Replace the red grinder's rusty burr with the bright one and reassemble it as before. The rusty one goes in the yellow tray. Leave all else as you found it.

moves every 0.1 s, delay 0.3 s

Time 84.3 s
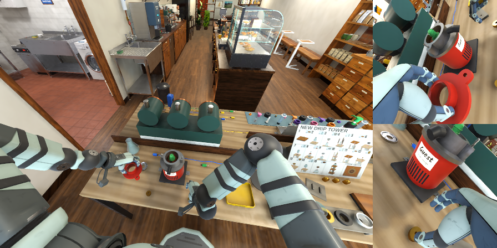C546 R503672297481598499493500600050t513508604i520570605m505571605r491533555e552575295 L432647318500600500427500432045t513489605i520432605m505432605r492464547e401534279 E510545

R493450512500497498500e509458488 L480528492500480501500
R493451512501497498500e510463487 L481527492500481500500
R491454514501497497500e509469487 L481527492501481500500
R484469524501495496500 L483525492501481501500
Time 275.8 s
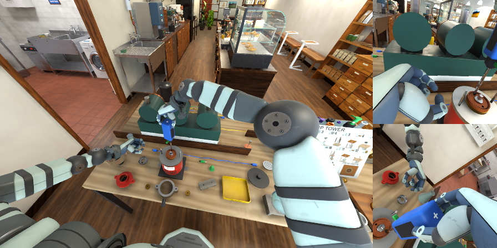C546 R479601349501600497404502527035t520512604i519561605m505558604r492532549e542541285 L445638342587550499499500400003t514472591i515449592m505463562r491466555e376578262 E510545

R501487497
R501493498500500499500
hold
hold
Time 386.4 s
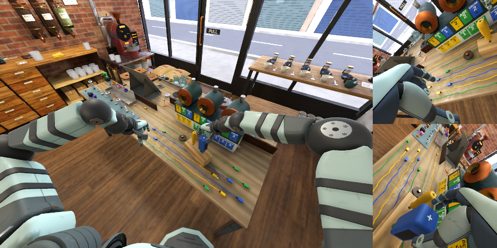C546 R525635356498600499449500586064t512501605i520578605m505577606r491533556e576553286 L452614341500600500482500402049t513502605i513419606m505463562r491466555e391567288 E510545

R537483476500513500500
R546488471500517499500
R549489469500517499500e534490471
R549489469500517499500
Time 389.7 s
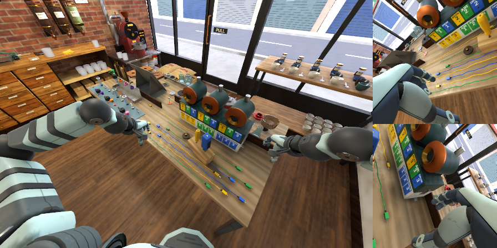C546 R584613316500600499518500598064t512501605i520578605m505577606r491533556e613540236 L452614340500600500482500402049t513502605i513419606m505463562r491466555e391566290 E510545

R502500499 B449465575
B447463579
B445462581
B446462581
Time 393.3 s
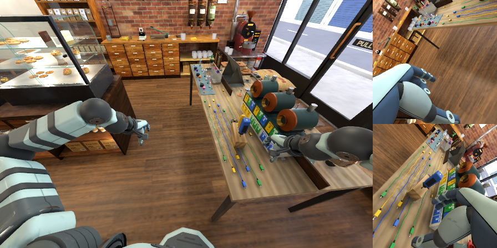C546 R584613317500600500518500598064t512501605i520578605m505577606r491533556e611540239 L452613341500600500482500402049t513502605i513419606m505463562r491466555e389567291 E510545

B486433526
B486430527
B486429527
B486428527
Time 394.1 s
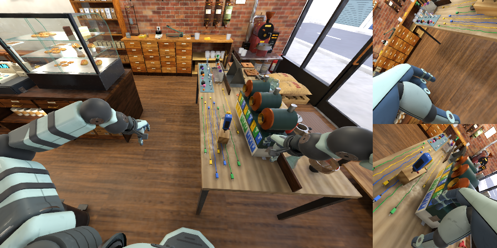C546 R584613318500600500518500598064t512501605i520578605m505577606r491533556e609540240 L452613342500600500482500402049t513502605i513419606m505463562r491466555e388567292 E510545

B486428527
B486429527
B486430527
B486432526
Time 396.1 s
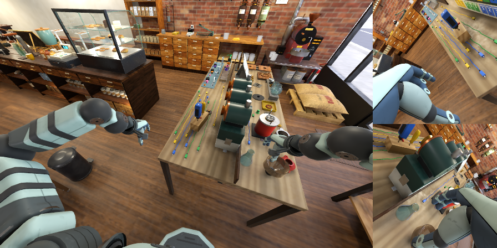C546 R584613318500600500518500598064t512501605i520578605m505577606r491533556e612540239 L451613342500600500482500402049t513502605i513419606m505463562r491466555e389567289 E510545

B498491503
B497485506
B496480507
B495475509
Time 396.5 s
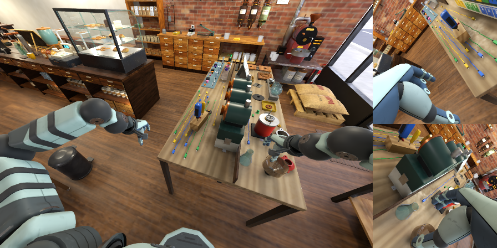C546 R584613318500600500518500598064t512501605i520578605m505577606r491533556e613540239 L452614341500600500482500402049t513502605i513419606m505463562r491466555e391567289 E510545

B494470511
B493465513
B492461514
B491457515
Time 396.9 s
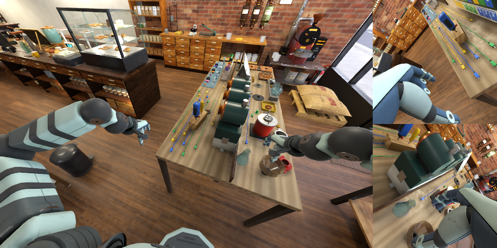C546 R585613317500600500518500598064t512501605i520578605m505577606r491533556e612541239 L452613341500600500482500402049t513502605i513419606m505463562r491466555e390567290 E510545

B490453517
B490448519
B489444520
B489441521
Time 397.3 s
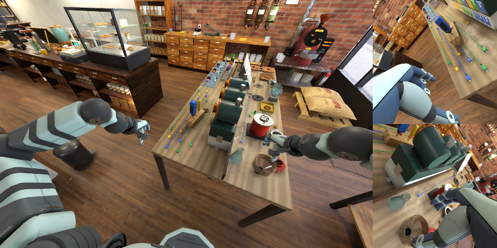C546 R584613317500600500518500598064t512501605i520578605m505577606r491533556e611540239 L452613341500600500482500402049t513502605i513419606m505463562r491466555e389567290 E510545

B488438522
B487435523
B487433524
B487432525
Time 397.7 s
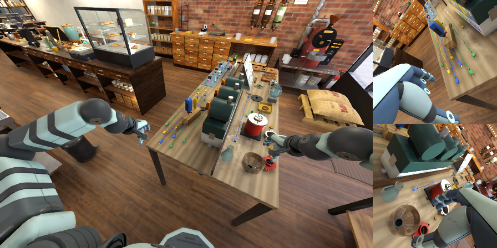C546 R584613318500600500518500598064t512501605i520578605m505577606r491533556e610540239 L452613342500600500482500402049t513502605i513419606m505463562r491466555e388567291 E510545

B486430526
B486427526
B486427526
B486426526
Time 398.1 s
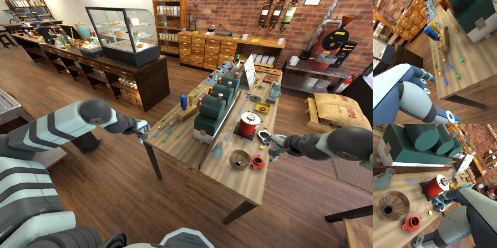C546 R584613318500600500518500598064t512501605i520578605m505577606r491533556e610540239 L452613342500600500482500402049t513502605i513419606m505463562r491466555e388567291 E510545

B486427526
B486426527
B486427527
B486428526
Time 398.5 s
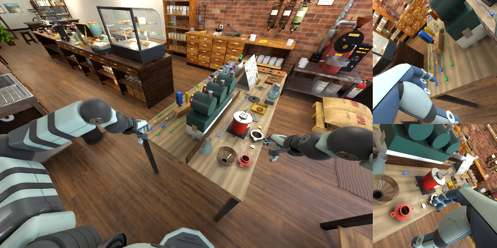C546 R584613318500600500518500598064t512501605i520578605m505577606r491533556e609540240 L452613342500600500482500402049t513502605i513419606m505463562r491466555e387567291 E510545

B486430525
B487432524
B487433524
B487436523
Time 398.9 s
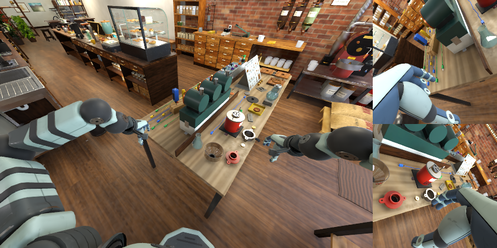C546 R584613318500600500518500598064t512501605i520578605m505577606r491533556e609540240 L452613342500600500482500402049t513502605i513419606m505463562r491466555e388567291 E510545

B488439522
B489442521
B489445520
B490449518
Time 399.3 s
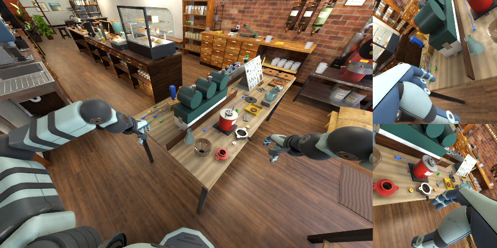C546 R584613318500600500518500598064t512501605i520578605m505577606r491533556e610540239 L451613342500600500482500402049t513502605i513419606m505463562r491466555e388567291 E510545

B490453517
B491457516
B492462514
B494466512
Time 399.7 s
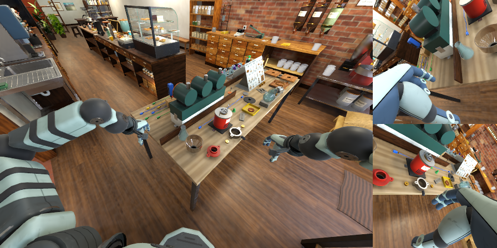C546 R584613318500600500518500598064t512501605i520578605m505577606r491533556e610540239 L451613342500600500482500402049t513502605i513419606m505463562r491466555e388567291 E510545

B494471510
B495476509
R498499499 B496482507
B497487505
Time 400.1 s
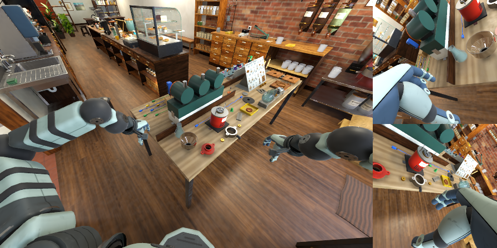C546 R584613318500600500518500598064t512501605i520578605m505577606r491533556e611540239 L451613342500600500482500402049t513502605i513419606m505463562r491466555e389567290 E510545

B498492503
hold
hold
hold
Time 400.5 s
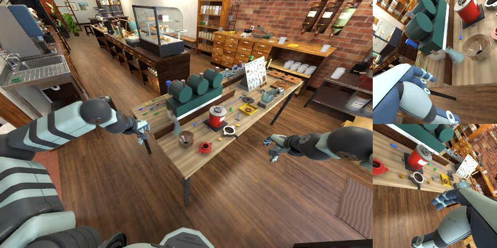C546 R584613318500600500518500598064t512501605i520578605m505577606r491533556e612540239 L451613342500600500482500402049t513502605i513419606m505463562r491466555e390567289 E510545

B501498501
B502495503
B505491506
B507486508
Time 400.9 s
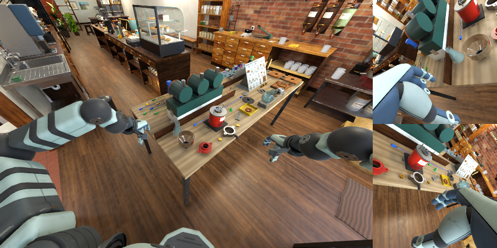C546 R584613317500600500518500598064t512501605i520578605m505577606r491533556e613540239 L452613341500600500482500402049t513502605i513419606m505463562r491466555e391567289 E510545

B510481511
B513476514
B516472517
B517467519
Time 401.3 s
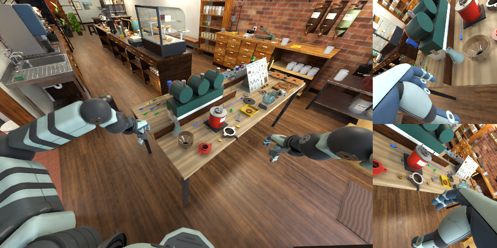C546 R585613318500600500518500598064t512501605i520578605m505577606r491533556e613540238 L452613342500600500482500402049t513502605i513419606m505463562r491466555e391567289 E510545

B519463522
B522460525
B525456527
B527453528
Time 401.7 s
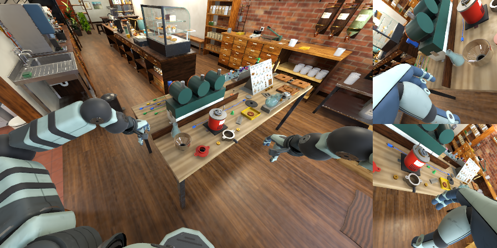C546 R584613318500600500518500598064t512501605i520578605m505577606r491533556e611540237 L452614342500600500482500402049t513502605i513419606m505463562r491466555e390567289 E510545

B528450530
B530446533
B532443535
B533441536
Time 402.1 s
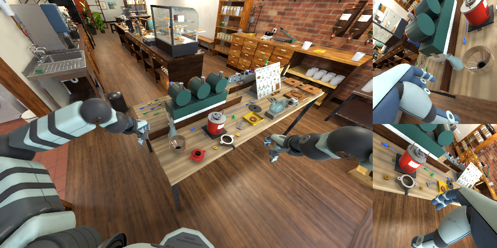C546 R584613318500600500518500598064t512501605i520578605m505577606r491533556e611540237 L452613342500600500482500402049t513502605i513419606m505463562r491466555e389567289 E510545

B534439537
B536437538
B537435539
B538434540
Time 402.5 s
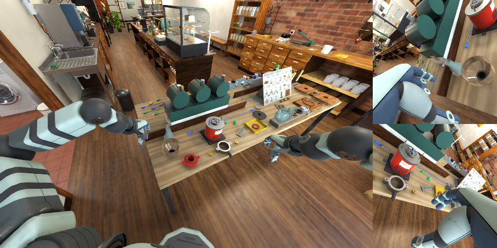C546 R584613318500600500518500598064t512501605i520578605m505577606r491533556e610540237 L452613342500600500482500402049t513502605i513419606m505463562r491466555e388567290 E510545

B538433541
B538433541
B538432541
B539432541
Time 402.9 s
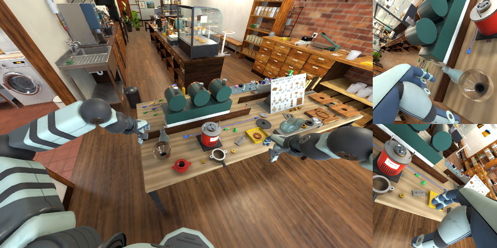C546 R584613318500600500518500598064t512501605i520578605m505577606r491533556e609540236 L452613342500600500482500402049t513502605i513419606m505463562r491466555e388567289 E510545

B539432541
B538433541
B537435540
B537436540
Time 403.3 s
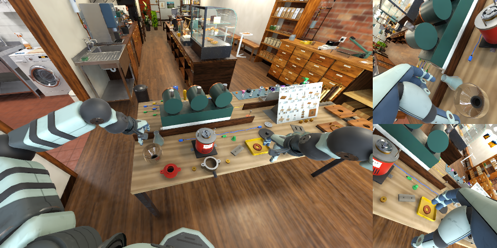C546 R584613318500600500518500598064t512501605i520578605m505577606r491533556e609540236 L452613342500600500482500402049t513502605i513419606m505463562r491466555e388567290 E510545

B536438538
B535439537
B533441535
B531444534
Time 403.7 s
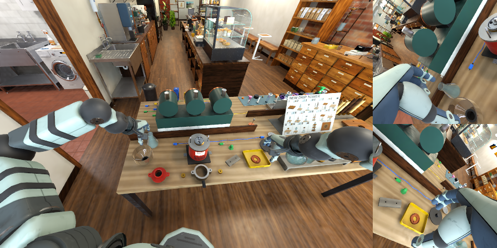C546 R584613318500600500518500598064t512501605i520578605m505577606r491533556e609540236 L451613342500600500482500402049t513502605i513419606m505463562r491466555e388567289 E510545

B530447533
B528450531
B526453528
B524456526
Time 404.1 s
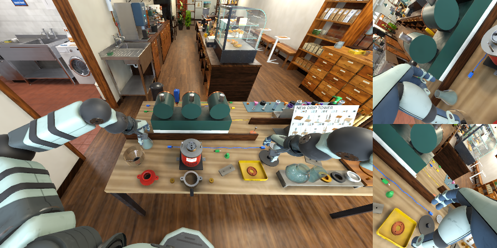C546 R584613317500600500518500598064t512501605i520578605m505577606r491533556e609540236 L451613341500600500482500402049t513502605i513419606m505463562r491466555e388567289 E510545

B522460524
B520464522
B517468519
B515472516
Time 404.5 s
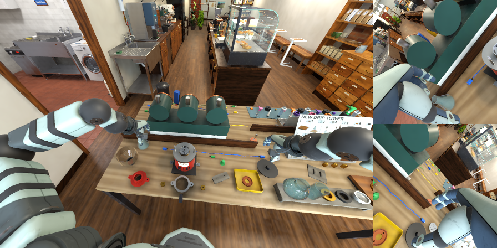C546 R584613317500600500518500598064t512501605i520578605m505577606r491533556e610540237 L451613341500600500482500402049t513502605i513419606m505463562r491466555e388567289 E510545

B512477514
B510482511
B507487509
B505491505
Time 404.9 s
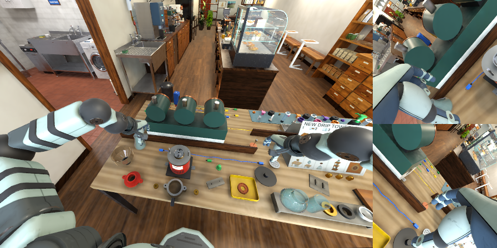C546 R584613317500600500518500598064t512501605i520578605m505577606r491533556e611540237 L451613341500600500482500402049t513502605i513419606m505463562r491466555e389567288 E510545

hold
hold
hold
hold
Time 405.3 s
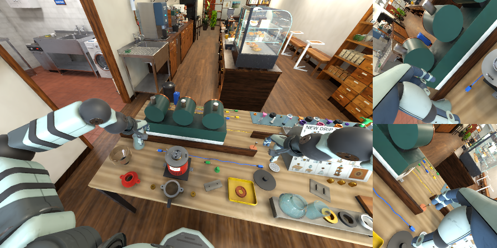C546 R584613317500600500518500598064t512501605i520578605m505577606r491533556e612540238 L451613341500600500482500402049t513502605i513419606m505463562r491466555e390567288 E510545

hold
hold
hold
Lt499501500i501499500m500500502
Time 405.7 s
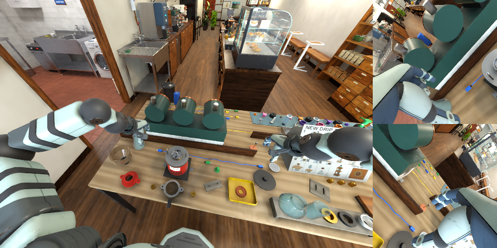C546 R584613317500600500518500598064t512501605i520578605m505577606r491533556e613540239 L452613341500600500482500402049t513502605i513419606m505463562r491466555e391567289 E510545

Lt499503500i503497500m499498515
Lt500506499i505494499m499486532
Lt500506499i506494499m500459539
Lt500505499i504495499m501456528
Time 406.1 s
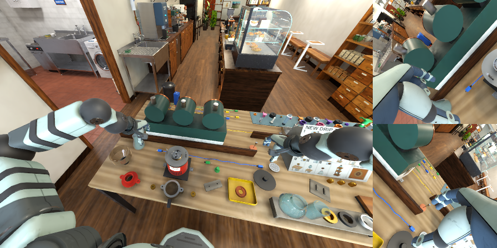C546 R584613317500600500518500598064t512501605i520578605m505577606r491533556e613540239 L452613341500600500482500402050t513503605i513418606m505464564r491466555e390567289 E510545

Lm501464509
Lm501480500
hold
Lm500495500
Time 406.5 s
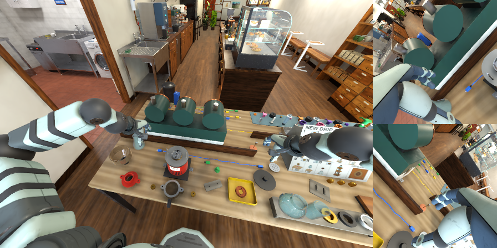C546 R584613317500600500518500598064t512501605i520578605m505577606r491533556e613540239 L452613341500600500482500402079t512509604i519411604m505425606r491466555e391567289 E510545

Rt500501500i500499500m500499500 Lt500495501i500501500m500502500
R497502498t500504500i500495500m500496500 L500500498500502500500t500492501i500504501m500506500
R492505497500500501500t500505500m500495500 L500500498500504500500t500489501i500507501m500509500
R483511496500500502500t500505500i500495500m500495500 L501502496500508499500t500489500i500509501m500510500e495500493
R474518495501500503500t500502500i500499500m500499500 L501503495499512498500t500489500i500511500m500511500e491499488
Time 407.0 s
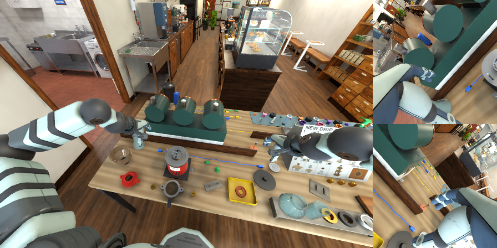C546 R584613317500600500518500598064t512501605i520578605m505577606r491533556e613540239 L452613341500600500482500402081t512509604i519411604m505411605r491466555e391567289 E510545

R466524494501499504500t500509500i500495500m500496499r500501499 L501505494499516498500t500496500i501511500m500505500e490500486
R460528493501499504500t500501500i500499500m500499500r500501500 L502505493499518498500t500496500i501504500m500505500
R457530493501500505500t500503500i500498500m500498500 L503506492499519498500i500504500m500504500
R456531493501500505500t500498500 L503506493498520498500t500495500i500501500m500501500
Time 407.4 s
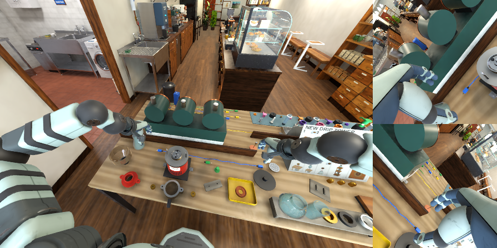C546 R578618317498600500519500598054t513506605i520572605m505572606r491533556e611540243 L452614340501600499471500404061t513496604i519422606m505423605r491466555e388567286 E510545

R457530493501499505500t500499500 L503506493498520498500t500499500i499500500m500501500
R457531492501499506500 L503505493499519498500i500500499
R457531492501500506500 L503506492499519498500i500502500m500502500
R458530492501500505500e466521542 L504506492498520498500
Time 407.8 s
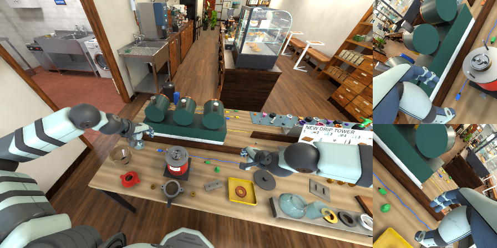C546 R561630315492600502518500598048t513509605i520570605m505570605r491534555e604540257 L453617338503600497447499416051t513492605i520428605m505428605r491466555e385569281 E510545

R458530492501499505500 L504506492498520498500
R458531492500499505500 L504505492499519498500
R457531492501500505500 L504506492499519498500
R457530492501500505500 L504506491499519498500
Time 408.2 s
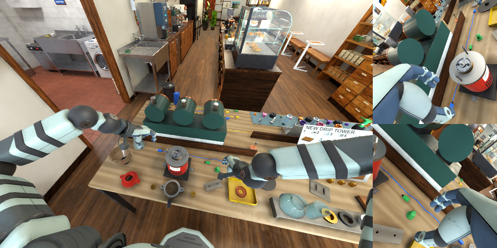C546 R543643312484599503518500598049t513509605i520570605m505570605r491534555e591546275 L455620335504600494425499434050t513491605i520429605m505429605r491466555e383570279 E510545

R457530492501500506500 L507513485496515497500
R458530492501500506500e463538517 L512521476493509497500
R458530492501499505500e466539512 L515527472492502497500
R459530492501499505500 L515526471492495496500
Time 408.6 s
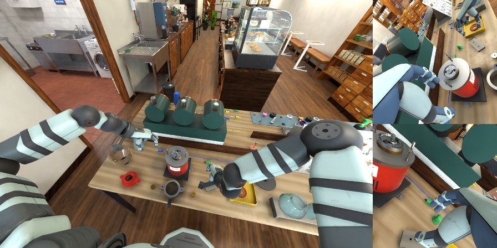C546 R525656310478597504517500599049t513509605i520570605m505570605r491534555e573557289 L456622332504599491410500457049t513491605i520430605m505430605r491466555e384571280 E510545

R462527492501500505500 L511521477493488497500
R467523493501500504500 L507513484496483498500
R476516495501500503500 L504509490498481499500
R486510497 L503509492499480499500
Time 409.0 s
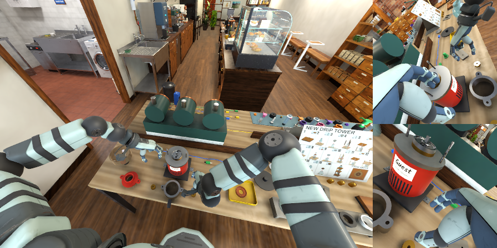C546 R507669307471595505516500599049t513509605i520570605m505570605r491534555e558573294 L461633322508598480408500462049t513491605i520430605m505430605r491466555e384574279 E510545

R495505498500500501500 L504512493499480499500
R499501498 L504517492499480499500
L504525491499480498500
L503533491499481498500
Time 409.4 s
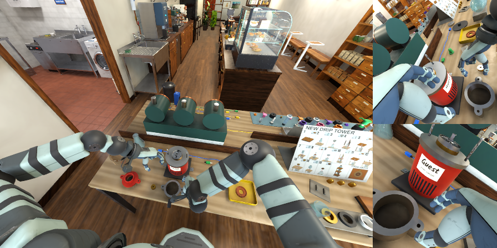C546 R496677306467594506516500599049t513509605i520570605m505570605r491534555e550583295 L463638317516596479420500440049t513491605i520430605m505430605r491466555e381577275 E510545

L503538492499481498500
L503539492500481499500
L503540492500480499500e504520505
L503540492500480499500
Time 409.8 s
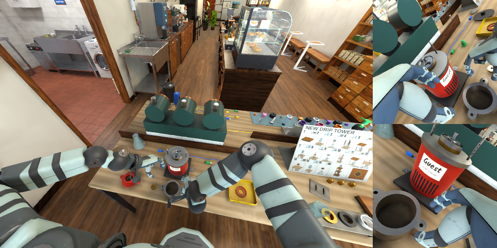C546 R495677306466594505516500599049t513509605i520570605m505570605r491534555e549583295 L465648314524595483441500419049t513491605i520430605m505430605r491466555e379580272 E510545

L503537492499482498500
L503532493500484498500
L502523495500488499500
L502515496500492500500
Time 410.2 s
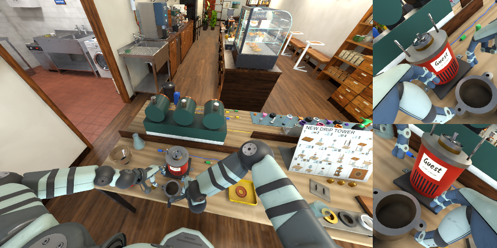C546 R495677306466594505516500599049t513509605i520570605m505570605r491534555e550583295 L466665312530595489466500406049t513491605i520430605m505430605r491466555e381587274 E510545

L501506498
hold
hold
hold
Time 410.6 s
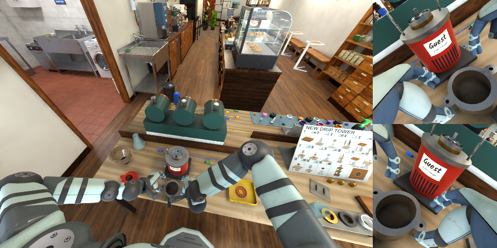C546 R495677306466594505516500599049t513509605i520570605m505570605r491534555e550583295 L467675310533594494483500401049t513491605i520430605m505430605r491466555e385594277 E510545

hold
hold
hold
L502499499
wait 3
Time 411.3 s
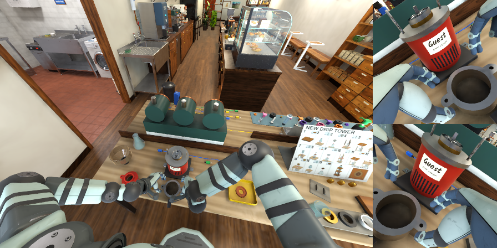C546 R495677306466594505516500599049t513509605i520570605m505570605r491534555e550583295 L467676310534594494484500401049t513491605i520430605m505430605r491466555e385595277 E510545

R500503498t500502500i500497500m500497500 L500503499t500497500i500503500m500503500
R500508497t500506500i500494500m500494500 L499508498t500494500i500506500m500506500
R500516496t500509500i500491500m500491500 L498515497t500491500i500509500m500509500
R499520496t500511500i500489500m500489500 L499519497t500489500i500510500m500511500
R500518497t500511500i500489500m500489500 L500517498t500489500i500511500m500511500
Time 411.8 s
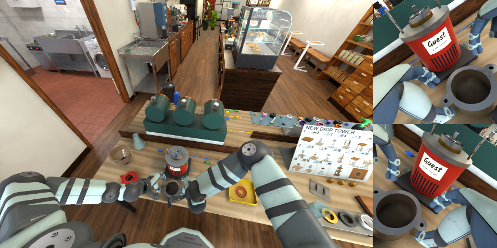C546 R495678306466594505516500599047t513509605i520568605m505569605r491534555e549583295 L467677310534594494484500401046t513490605i520431605m505431605r491466555e385595278 E510545

R500512498t500511500i500489500m500489500 L500512499t500490500i500511500m500511500
R501505499t500507500i500495500m500495500 L501506499i500506500m500505500
Rt500499500i500498500 Lt500501500i500502500m500502500
Rt501507497i499495498m500497498r500500499 Lt501493498i499505498m500502499
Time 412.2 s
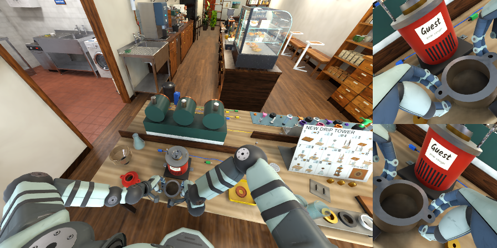C546 R495685305466594505516500599022t513521605i520556606m505556606r491534555e547588294 L466684310534594494484500401022t513478605i520444606m505444605r491466555e387598279 E510545

Rt501515495i498491497m500493497r500500497 Lt501485495i499509497m500506497r500500498
Rt502521492i498489496m500491495
Rm500492496 Lt501485495i499510497m500506497r500500497
Rt502520493i499488496m500491496r500500498 Lt501485495m499507497
